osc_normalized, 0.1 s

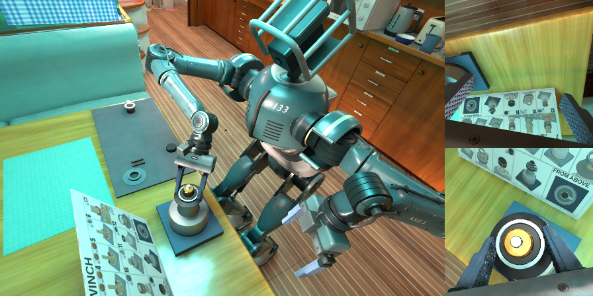R 427 57 179, 45 37 -81, 64 -77 1, 59. L 317 358 253, 29 -18 -94, 50 86 -1, 110. Base. Camera 630 450 772, -45 -57 -68, -83 55 9

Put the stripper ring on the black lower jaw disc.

[-0.004, -0.003, 0.012, -0.002, -0.006, 0.001, -0.32, 0.000, 0.000, 0.000, 0.000, 0.000, 0.000, -1.00, 0.000, 0.000, 0.000]
